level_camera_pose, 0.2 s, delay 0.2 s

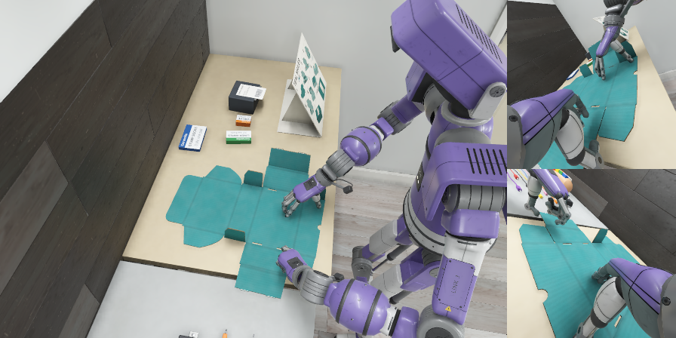R 186 1132 791, -3 100 -1, -96 -3 -29, 96, tips 15 -13 123, 21 106 124, 4 104 124, -12 107 122. L 127 1124 562, -8 98 17, 41 19 -89, 29, tips 16 -16 107, 16 -78 107, 6 -44 74, -10 -40 66. Base. Camera 1147, 1 76 65, 100 -1 0
R547783448497600499404497471096t500500500i500500500m500500500r500500500 L532781390492598517541519411029t500500500i500500500m500500500r500500500 B500500500

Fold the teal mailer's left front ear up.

R547786448500600500404500471096t500501500m501505502 L532785392492598517540518410029t500501499i499500501m500500499
